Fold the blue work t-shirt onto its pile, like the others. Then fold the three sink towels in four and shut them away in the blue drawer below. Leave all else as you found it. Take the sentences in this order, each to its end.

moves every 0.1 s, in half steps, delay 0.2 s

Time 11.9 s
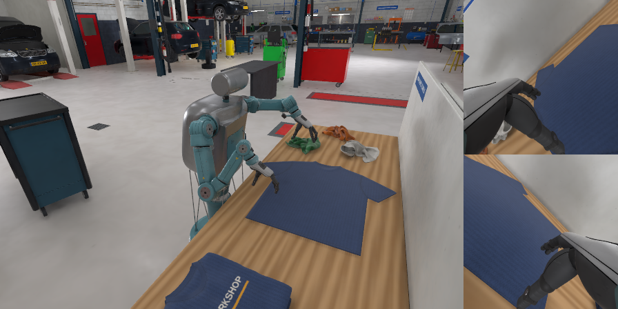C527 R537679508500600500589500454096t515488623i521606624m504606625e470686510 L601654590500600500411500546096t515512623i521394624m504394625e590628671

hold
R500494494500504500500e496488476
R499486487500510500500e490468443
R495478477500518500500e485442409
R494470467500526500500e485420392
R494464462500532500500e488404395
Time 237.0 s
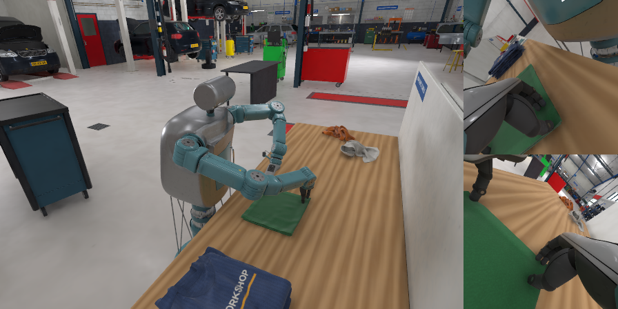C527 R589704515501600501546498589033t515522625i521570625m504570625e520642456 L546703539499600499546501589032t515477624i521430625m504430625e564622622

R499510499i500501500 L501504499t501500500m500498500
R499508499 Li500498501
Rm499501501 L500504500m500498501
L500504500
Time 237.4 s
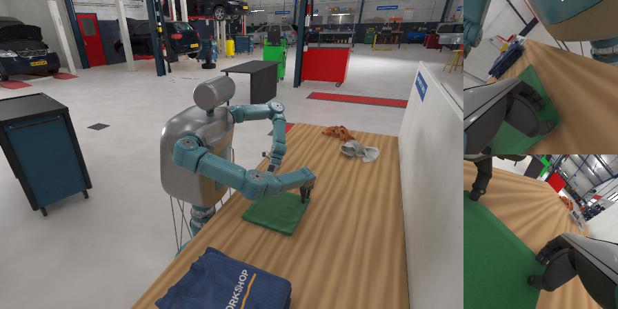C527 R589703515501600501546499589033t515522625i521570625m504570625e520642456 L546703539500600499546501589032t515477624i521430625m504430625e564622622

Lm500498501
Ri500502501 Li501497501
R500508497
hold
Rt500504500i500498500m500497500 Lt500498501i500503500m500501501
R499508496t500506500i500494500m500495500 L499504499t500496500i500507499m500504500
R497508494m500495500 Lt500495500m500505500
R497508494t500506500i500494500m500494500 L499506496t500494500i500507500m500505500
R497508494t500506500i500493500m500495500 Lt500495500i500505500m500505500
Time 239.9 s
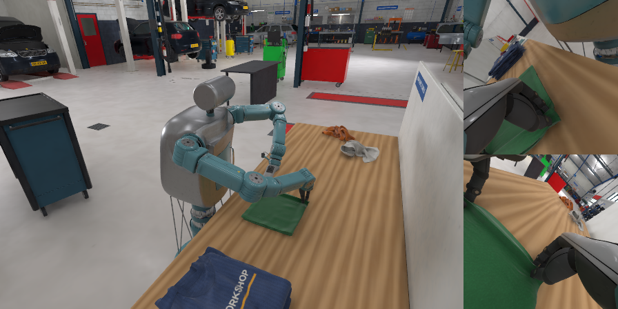C527 R587703512501600501546498589003t515535625i521552626m504553625e519642453 L544703536500600499546502589004t514467625i521448625m504448626e565622619

hold
Rt506541478i497473485m503487493
Li497524487
R499502493500500500500 L497498500
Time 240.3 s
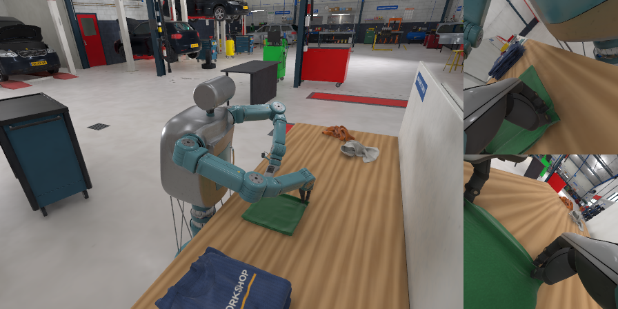C527 R587703513501600501546498589002t515535625i521552626m502552625e519642453 L544703535500600498546502589002t515466625i521449625m508449625e565622619

R495488489503500500500 L493484496504500499500
R490470479504500499500t505541479 L489466486507502496500
R488452470506500497500 L483452474509502497500
R484444463507500496500 L481446469510500496500
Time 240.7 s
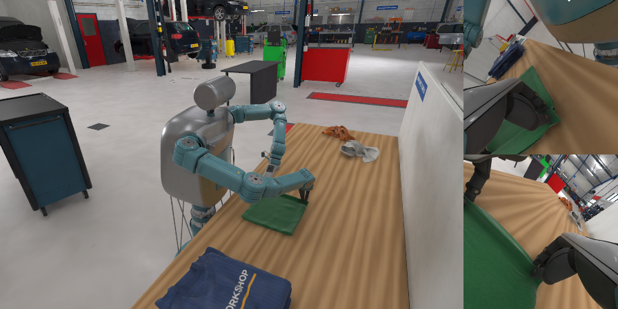C527 R586700511501600503546497589002t515535625i521552626m505553625e517641449 L543700534501600501546499589002t515466625i521449625m508449625e565619617

R481444457510500496500 L478448463513500493500i497524487e510448438
R480450456511500495500 L478452460513500493500
R480458456511500495500 L475460460513500496500t505459479
R481466463509500494500 L478468466510500496500m497513493
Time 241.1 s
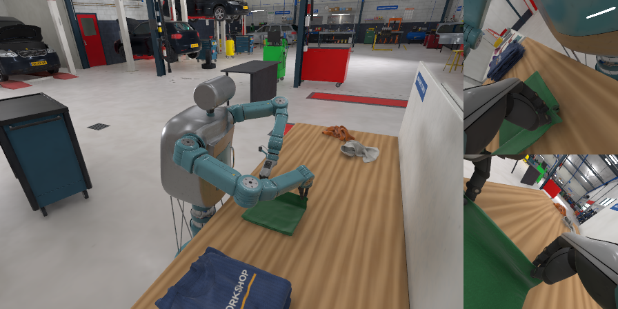C527 R582689503505599510546489588002t515535625i522552626m505553625e511638438 L539688527505599509546489588002t515466625i521449625m508449625e567609606

R485474470507500496500 L484478471507500496500i497524487
R490484479 L489486483506500497500
L496494493m501514493
R500498497 Lt506458479i497525487
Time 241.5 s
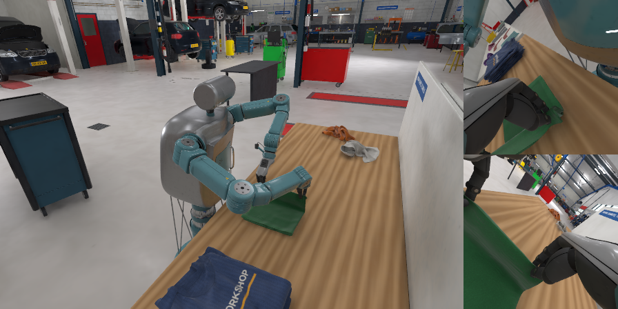C527 R579684497508599515546484587002t515536625i522552626m505553625e506638431 L536683521508598516546483587002t514466625i521450625m503450625e567604596

hold
R501498499501500499500
Lt506457478i497525486m502514492
R500500500
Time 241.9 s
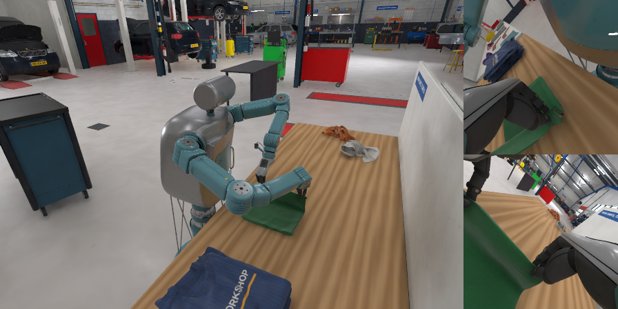C527 R579684497508599515546483587002t515536625i522552626m505553625e505638431 L536683521508598516546482587001t514467625i521451625m503450625e567604596

R499500499 L499500499
R495492489503500500500 L495492489503500500500
R488484479504500499500e483492480 L488484476506500497500
R481478466507498496500e471492470 L481480463510498493500
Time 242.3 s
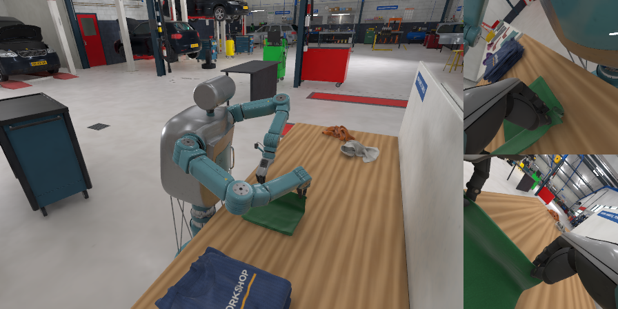C527 R579683496508598516546482587002t515536625i522552626m505553625e505638430 L535683520508598516546482587001t515467625i521451625m505450625e567604595

R475478457510498496500 L477482453513498493500
R474492453510500496500 L475492449514500492500
R474508453510500496500 L473506449514500492500e476488409
R474522453510500496500 L473520451514500492500e473496412
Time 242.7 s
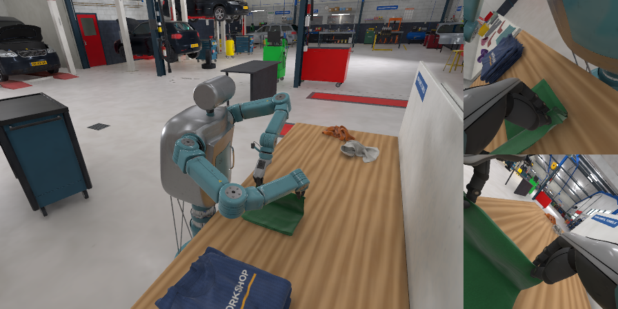C527 R574679488511597522545476586002t515536625i522552626m505553626e497638423 L531679511513596525544472585001t515467625i521451625m505451625e565599580

R474532453507500496500 L473532451514500492500
R477538456507500496500 L474540453514500492500e475540419
R477542459507500496500 L475542454514500492500e477562427
R478540460507500496500 L475540457513500493500e478570440
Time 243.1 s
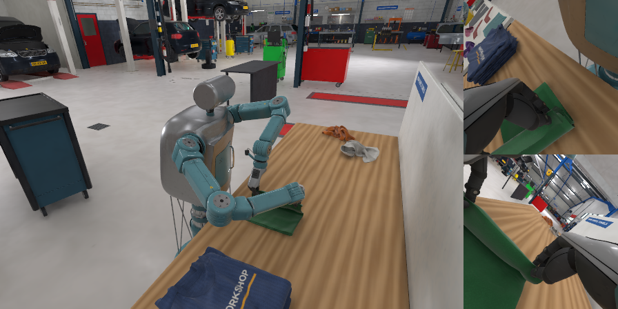C527 R569685478514595527544469585002t516536625i522553626m505553626e488643419 L525685502518592535542460581001t514467625i521451625m505451625e559602561

R478538460506500497500 L477538459511500495500e474572444
R479538464504500499500 L478538463510500493500e473566454
R484536471504500499500 L481536469509500494500e471556458
R488530479504500499500 L486528477507500496500e475542468
